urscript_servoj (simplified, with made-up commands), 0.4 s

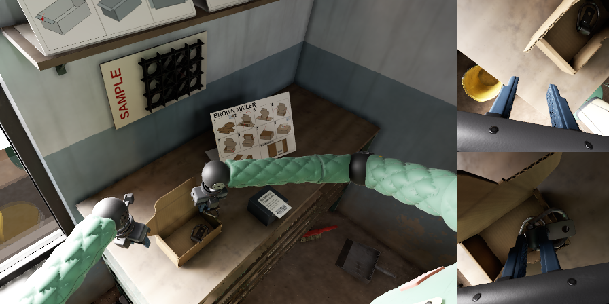R joints 48 28 -70 104 45 -87 78, 720 -9 140, 19 6 -98, -19 -98 -10, 17. L joints 55 54 -76 107 74 -68 0, 708 239 161, 4 -25 -97, -77 -62 13, 41. Torso joints 917. Base. Camera 199 342 1026, 55 -46 -69, -59 -81 7
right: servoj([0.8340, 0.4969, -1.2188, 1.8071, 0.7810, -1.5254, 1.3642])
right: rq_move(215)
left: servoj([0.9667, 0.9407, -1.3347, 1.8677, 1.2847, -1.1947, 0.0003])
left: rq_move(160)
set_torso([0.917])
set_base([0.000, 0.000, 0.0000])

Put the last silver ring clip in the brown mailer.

right: servoj([0.8697, 0.3641, -1.3025, 1.7316, 0.7961, -1.4847, 1.1660])
right: rq_move(255)
left: servoj([0.9676, 0.9404, -1.3347, 1.8701, 1.2832, -1.1961, 0.0032])
set_base([0.000, 0.000, 0.0002])
